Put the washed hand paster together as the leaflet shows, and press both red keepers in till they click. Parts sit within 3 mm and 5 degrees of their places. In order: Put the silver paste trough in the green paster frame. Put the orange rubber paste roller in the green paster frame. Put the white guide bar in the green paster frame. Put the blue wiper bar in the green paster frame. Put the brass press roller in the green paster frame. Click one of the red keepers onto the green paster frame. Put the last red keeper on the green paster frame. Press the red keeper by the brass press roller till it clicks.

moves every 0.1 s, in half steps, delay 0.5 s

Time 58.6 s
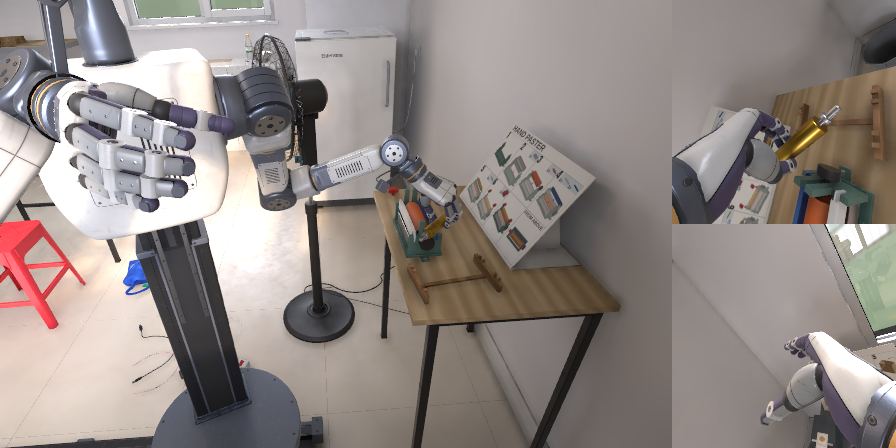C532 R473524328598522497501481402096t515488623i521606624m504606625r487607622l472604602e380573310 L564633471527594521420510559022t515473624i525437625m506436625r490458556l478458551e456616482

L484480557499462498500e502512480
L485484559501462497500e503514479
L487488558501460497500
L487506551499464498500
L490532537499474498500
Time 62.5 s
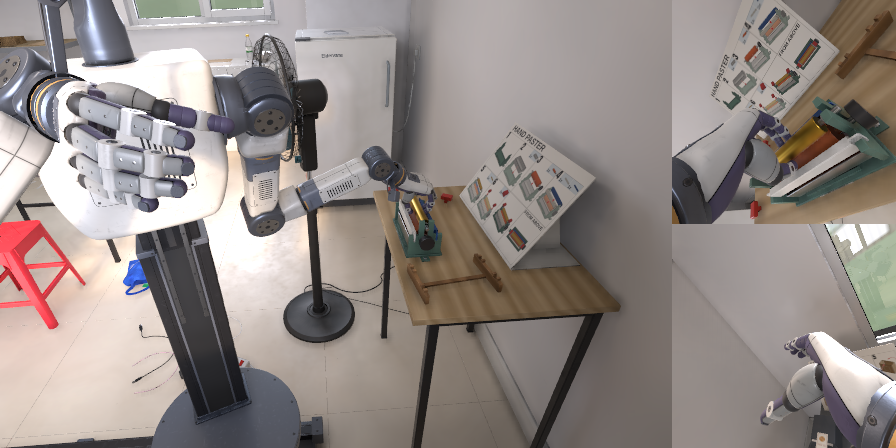C532 R473524328598522497501481402096t515488623i521606624m504606625r487607622l472604602e380573310 L557644501513594532402516493034t515479624i525430625m506430625r490458557l478459552e450624467

L509426514496494500500r500500502
L519430530492486498500r500500502
L532464551488476496500r500500502
L542500566484468493500
L545522571484466493500e567506493
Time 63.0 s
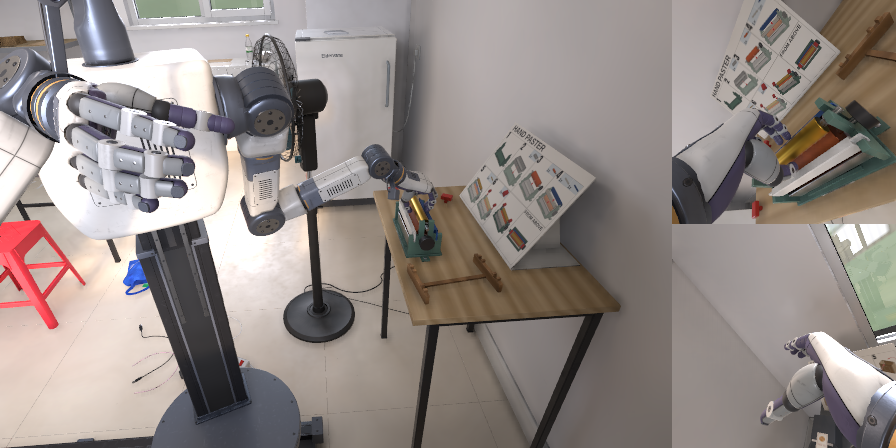C532 R473524328598522497501481402096t515488623i521606624m504606625r487607622l472604602e380573310 L556642501513594532402516493036t515479624i524428625m506428625r490460563l478460557e450623468

L545530571484466493500
L545532571484466493500
L545532571483466492500
L543534572483466492500
L542536570484466493500
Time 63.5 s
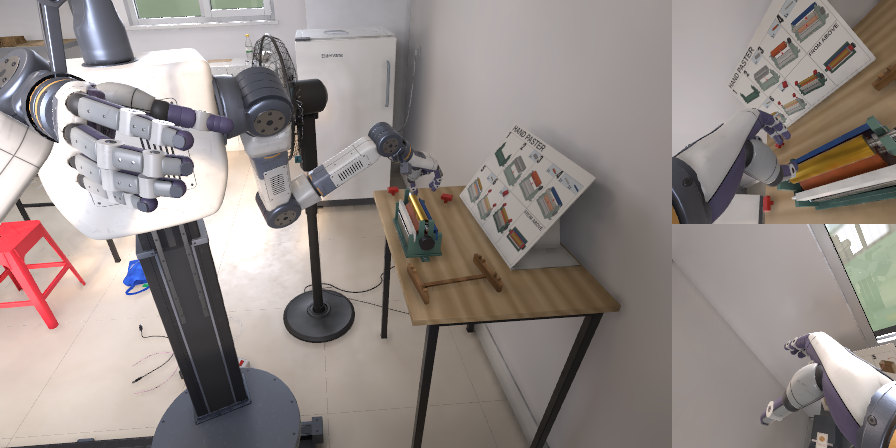C532 R473524328598522497501481402096t515488623i521606624m504606625r487607622l472604602e380573310 L563631512511596524405517474037t515479624i524427625m506427625r490460566l479461560e464622473

L543534572484466493500
L545534571484466493500
L544534574484466493500
L543534572484466493500
L543534572484466493500
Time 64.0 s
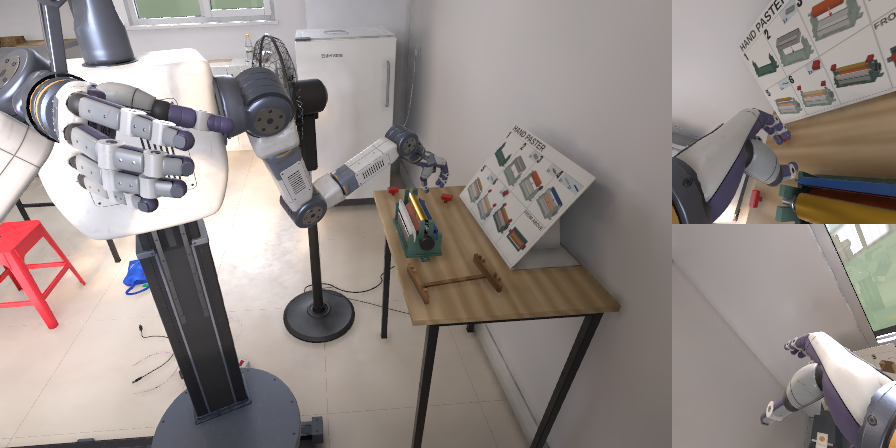C532 R473524328598522497501481402096t515488623i521606624m504606625r487607622l472604602e380573310 L574639529511599513417516446037t515479624i524427625m506427625r490460566l479461560e481620473

L539534565486468492500
L536538558487472494500
L526536538492480495500
L516532518
L504524507
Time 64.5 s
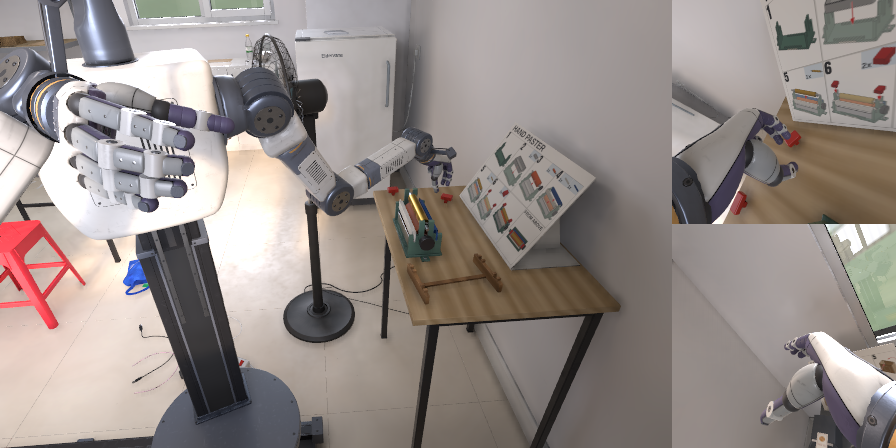C532 R473524328598522497501481402096t515488623i521606624m504606625r487607622l472604602e380573310 L584648545514599501436510423037t515479624i524427625m506427625r490460566l479461560e498611478

L501512502
L500502500500500500500
hold
hold
L502510499500498500500
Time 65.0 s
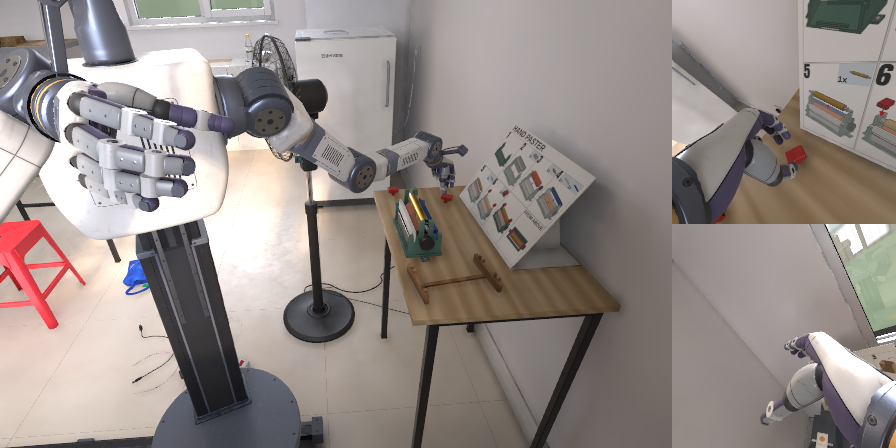C532 R473524328598522497501481402096t515488623i521606624m504606625r487607622l472604602e380573310 L591656555518598496451505413037t515479624i524427625m506427625r490460566l479461560e508602482

L502518499
L503524498500498500500
L503522498
L502520499
L502514499
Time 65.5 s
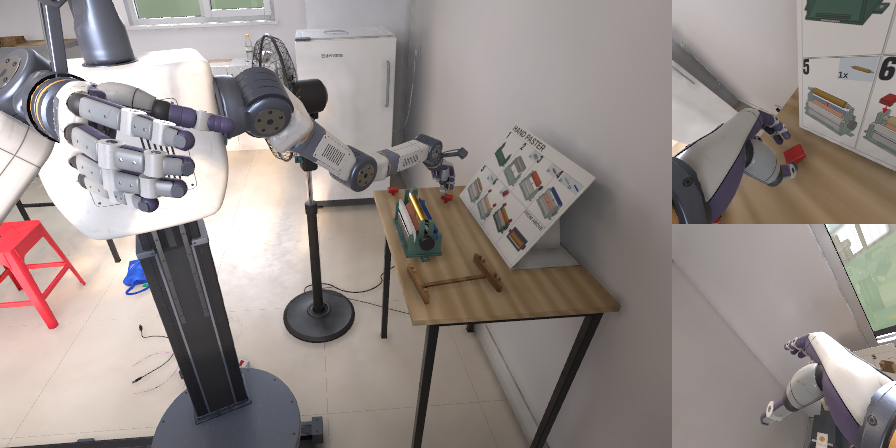C532 R473524328598522497501481402096t515488623i521606624m504606625r487607622l472604602e380573310 L591657555518598496451505413037t515479624i524427625m506427625r490460566l479461560e508602482

hold
hold
hold
L500500500t500495500i500505500m500505500
hold
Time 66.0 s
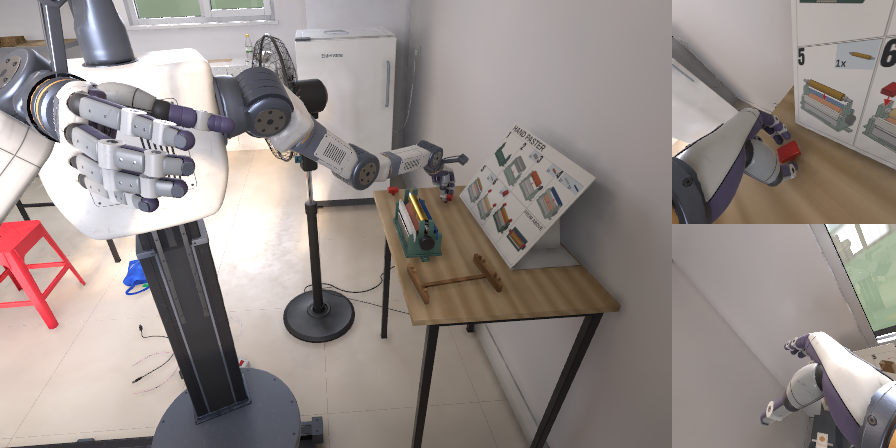C532 R473524328598522497501481402096t515488623i521606624m504606625r487607622l472604602e380573310 L592662555518598496452505413037t515479624i524427625m506427625r490460566l479461560e510600482

Lt500495500i500505500m500505500
Lt500496500i500505500m500505500
Lt500496500i500505500m500505500
Lt500496500i500505500m500505500
Lt500500499i500501500m500501500
Lt501485496i499506498m500506497r500499499l500500499
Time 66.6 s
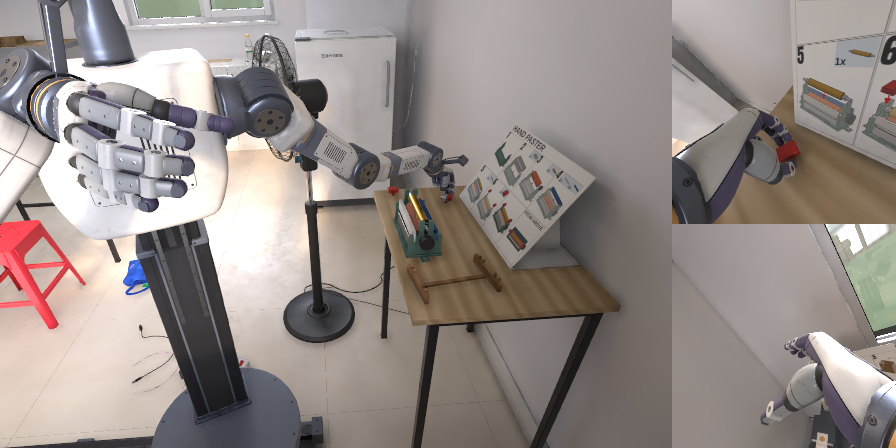C532 R473524328598522497501481402096t515488623i521606624m504606625r487607622l472604602e380573310 L592662555518598496452505413027t515474624i524432625m506432625r490460566l479461560e510600482

Lt503470488i498513495m500513493r500500497l501500497
Lt505461482i497519493m499518491
L500490500r500500497l501499497
L500474500m499519491r500500497l501500497
L498448497500498500500i497520492r500500497l500500498
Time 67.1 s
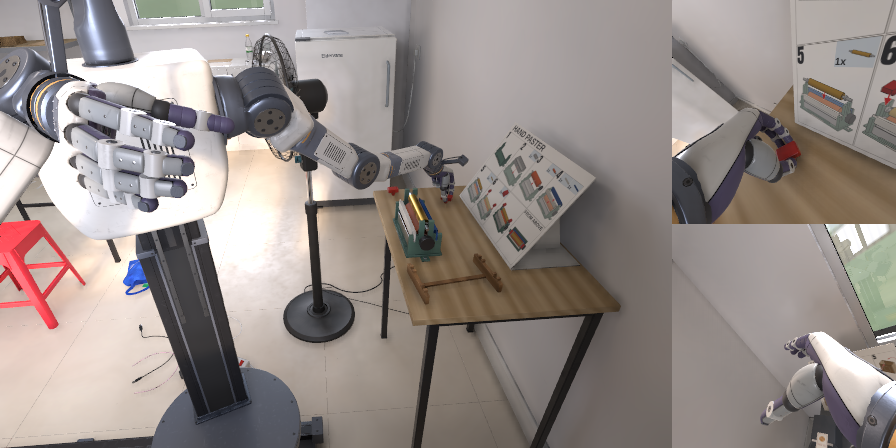C532 R473524328598522497501481402096t515488623i521606624m504606625r487607622l472604602e380573310 L592662555518598496452505413021t515472624i524436625m506436625r490460566l479461560e510600482

L491420494501496502500r500500497l500500498
L477408482501488502500
L453414463500480500500r500499497l500499498e471552457
L433434446500472500500
L422448436500466500500
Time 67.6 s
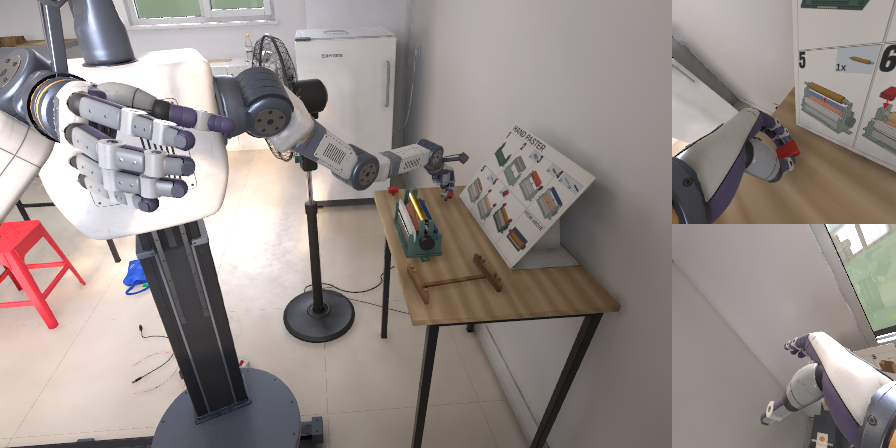C532 R473524328598522497501481402096t515488623i521606624m504606625r487607622l472604602e380573310 L592659555518598496452505413018t515469624i524436625m506437625r490460561l479461555e509601482

L418458434498464501500r500499499l500499499
L418460434498462501500
L416462435498464501500
L418462434498464501500r499499499l500499499
L424470439498468501500
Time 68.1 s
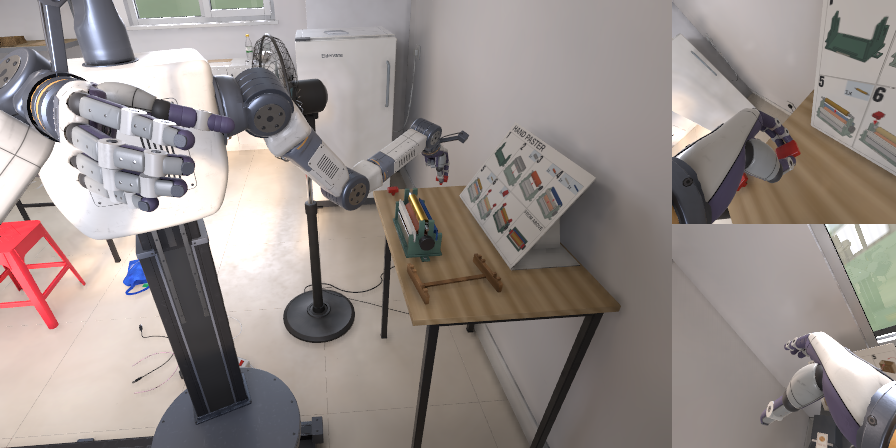C532 R473524328598522497501481402096t515488623i521606624m504606625r487607622l472604602e380573310 L580639545518598500468506405018t515469624i524437625m507437625r490459557l479460552e501614471

L437482450498472501500
L458500467499480503500
L480516484
L495520496
L500514500
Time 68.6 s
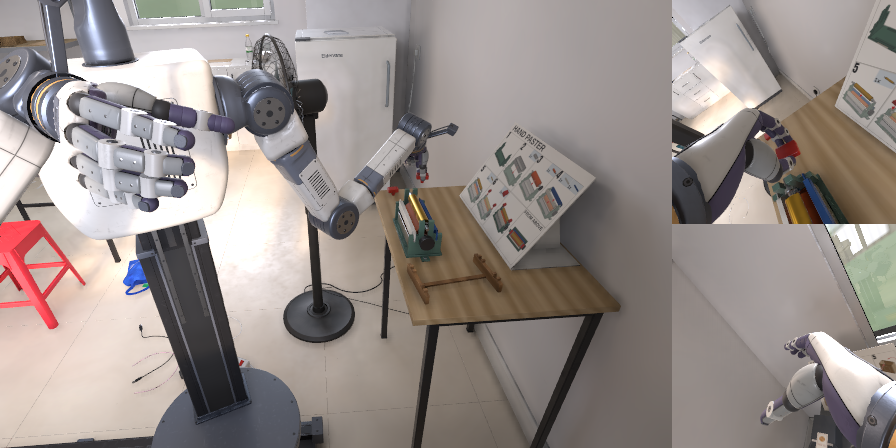C532 R473524328598522497501481402096t515488623i521606624m504606625r487607622l472604602e380573310 L560629530518598505498506400018t515469624i524437625m507437625r490458556l478458551e494623456

hold
hold
hold
L500502500
L501504502500504500500
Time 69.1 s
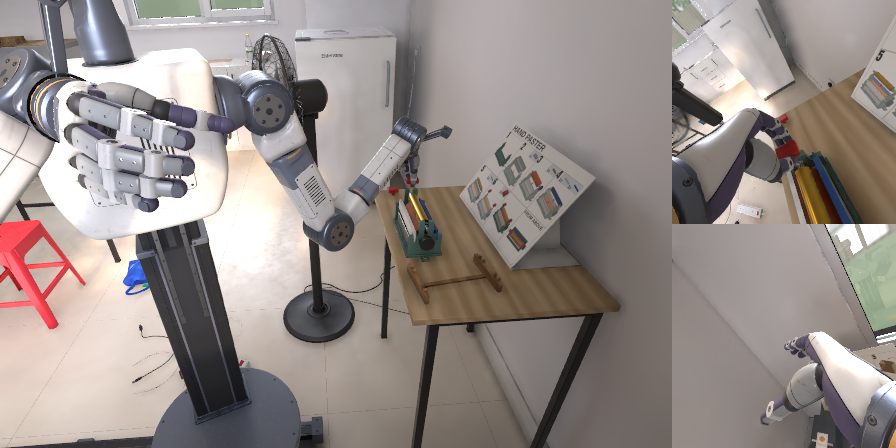C532 R473524328598522497501481402096t515488623i521606624m504606625r487607622l472604602e380573310 L555631525517598506506505400018t515469624i524437625m507437625r490458556l478458551e492625450

L501508502e489502505
L498512501
L500514500
L500512500499500498500
L500512500
L500512500
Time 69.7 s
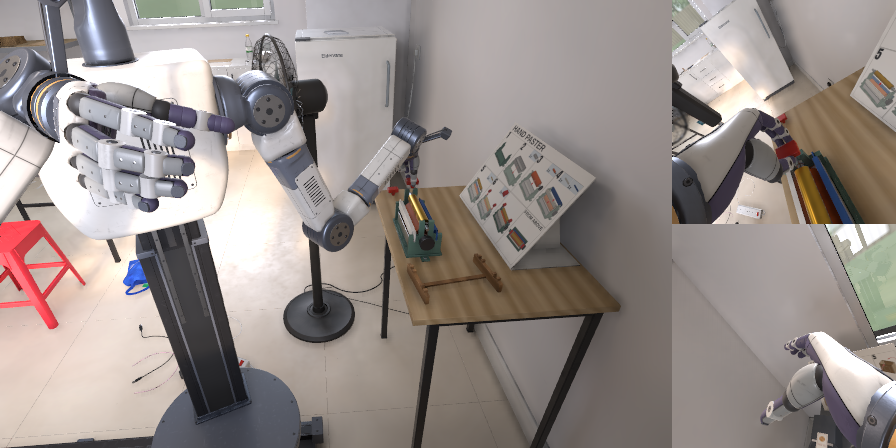C532 R473524328598522497501481402096t515488623i521606624m504606625r487607622l472604602e380573310 L555632526517598506505505400018t515469624i524437625m507437625r490458556l478458551e491626451

L500514500
L500512500
L500514500
L500514500
L500518500
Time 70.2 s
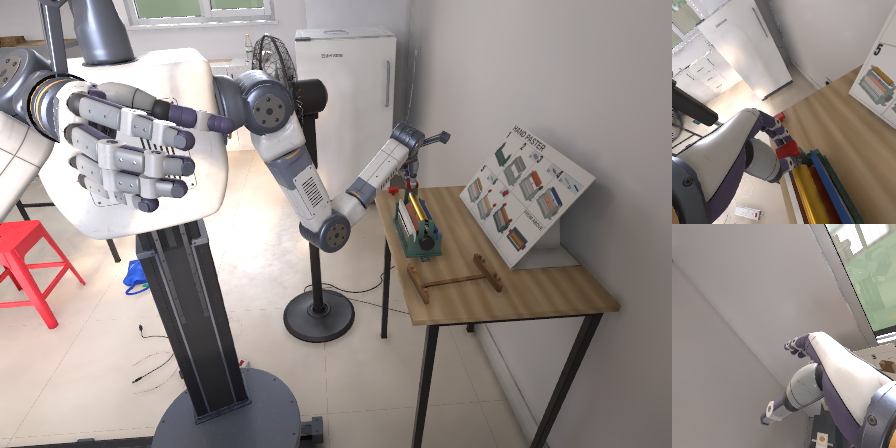C532 R473524328598522497501481402096t515488623i521606624m504606625r487607622l472604602e380573310 L555635525518598506505505400018t515469624i524437625m507437625r490458556l478458551e490626450

L500524500
L500528500
L500532500
L502534499
L502540499
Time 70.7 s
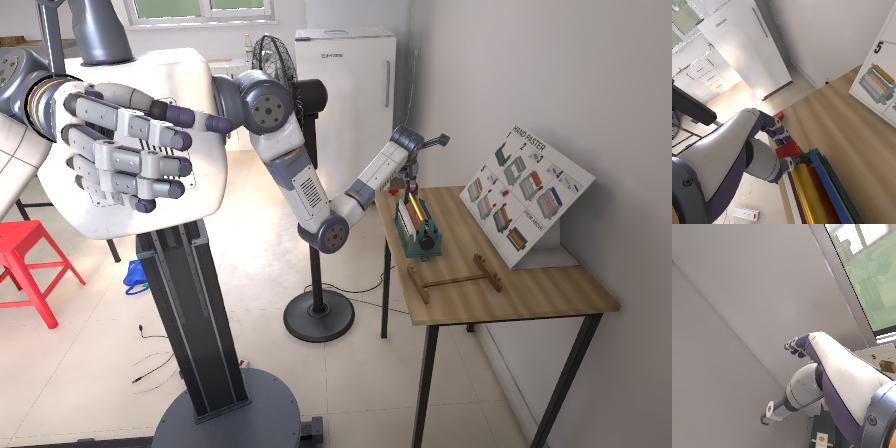C532 R472524327598522497501481402096t515488623i521606624m504606625r487607622l472604602e380573310 L555637526518598506505505400018t515469624i524437625m507437625r490458556l478458551e489626450

L502544499498500504500
L505506504500500500500
L505506504498500501500
hold
L504508502i497518493m498517492r500499500
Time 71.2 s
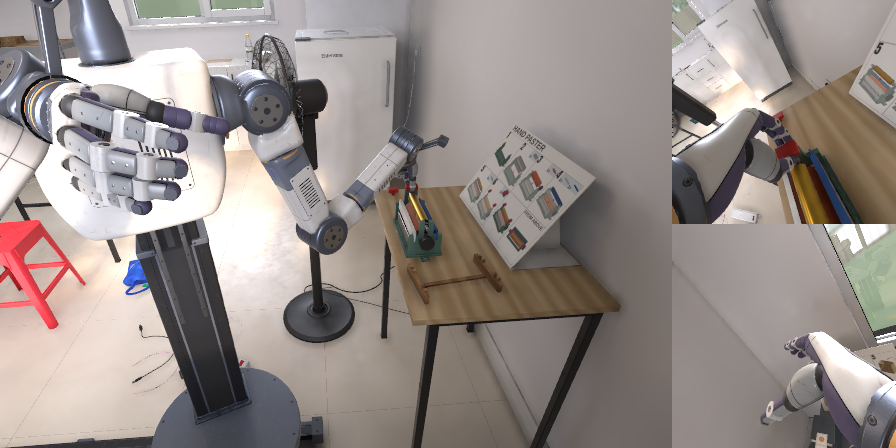C532 R472524327598521497501482402096t515488623i521606624m504606625r487607622l472604602e380573310 L555637526519598507505506400017t516469624i524437625m507437624r490458556l478458551e489627449

hold
hold
L504504502
L504500502
L504496502
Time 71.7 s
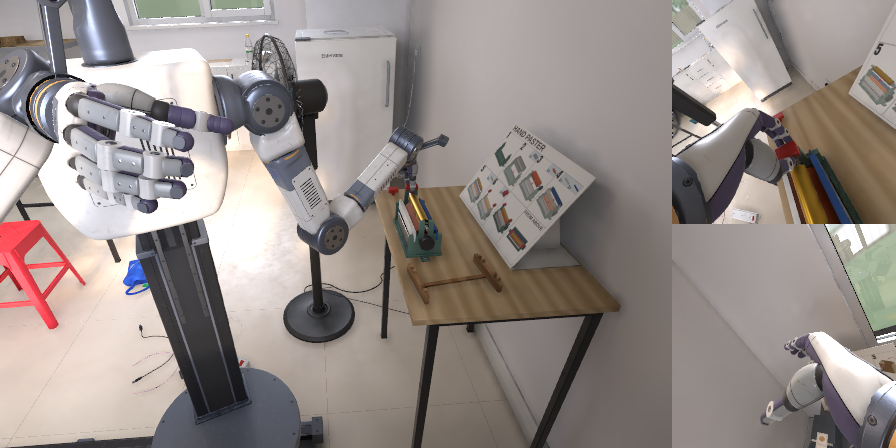C532 R472524327598522497501482402096t515488623i521606624m504606625r487607622l472604602e380573310 L555637526519598507505506400018t515470624i524437625m506437625r490458556l478458551e489627449

L502492503
hold
hold
hold
L500500500500500500500
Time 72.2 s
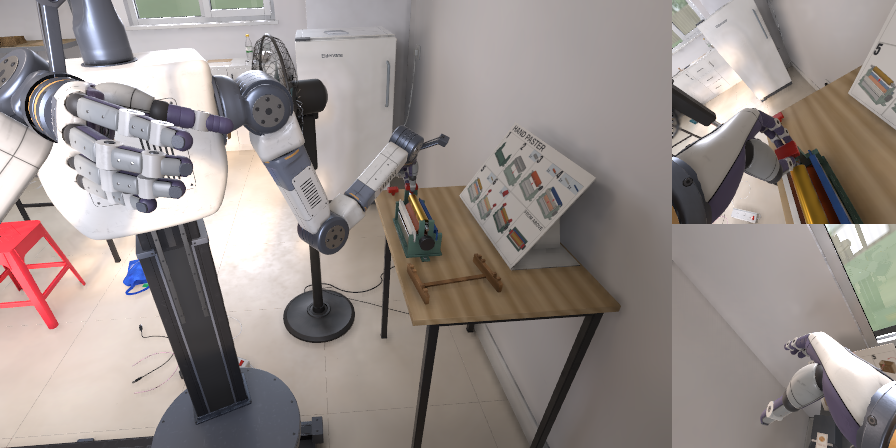C532 R473524327598522497501481402096t515488623i521606624m504606625r487607622l472604602e380573310 L555637526519598506504506400018t514470624i523437625m505437625r490457556l478458551e489626449

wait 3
Lt505467486i498516495m500515493
Lt502485496i499507498m500507498
Lt500501500i500499500m500499500
Lt500503500i500497500m500497500
Lt500504500i500495500m500496500
Lt501506500i500493500m500494500r500501502l500501503
Lt501504500i500496500m501496500r500502506
Lr500501505l501502506
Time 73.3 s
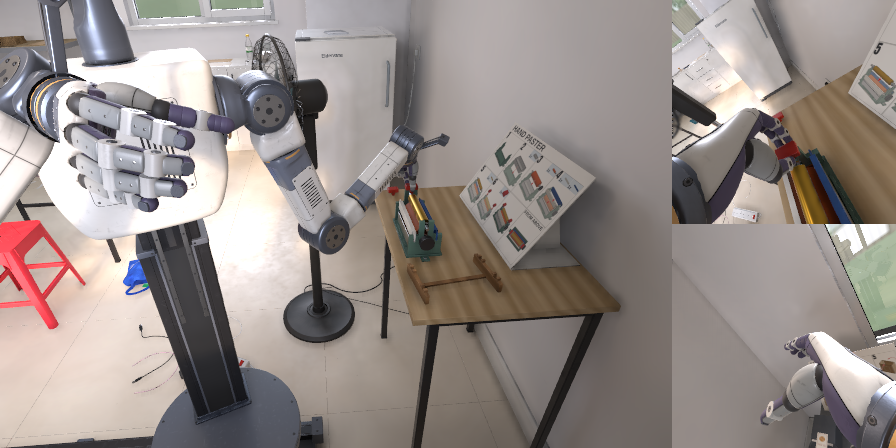C532 R473524328598522497501481402096t515488623i521606624m504606625r487607622l472604602e380573310 L555636526519598506504505400019t514471624i524437625m505437625r490457556l478458551e489626449

Ll501501503
L500484500r500500502l500500503
L501466502502500499500t500502500i500498500m501497500r500500502l500500502
L495454522r500500502
L487458546501498494500i500498500r500500502
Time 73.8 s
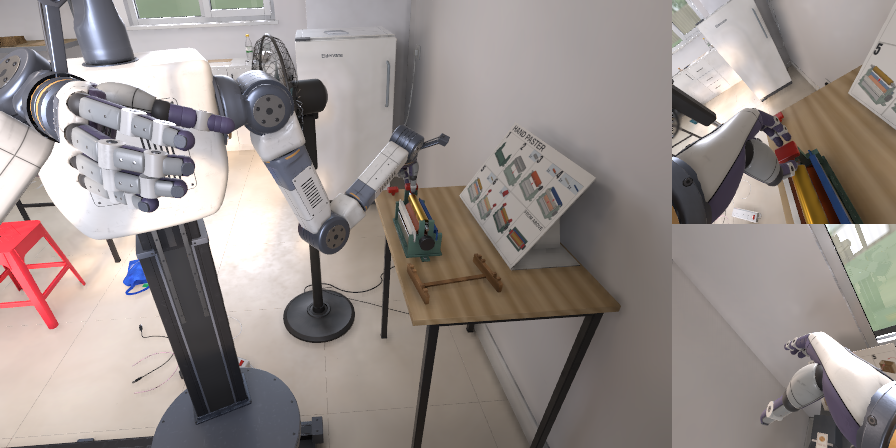C532 R473524328598522497501481402096t515488623i521606624m504606625r487607622l472604602e380573310 L555636526519598506504506400032t515477624i524430625m505430625r490458559l478459553e489626449

L478482573500498493500l501500501
L473516588500496493500
L468540596500496493500r500501501
L466546597501496490500l500501501e475494542
L466544597502498489500r500501501
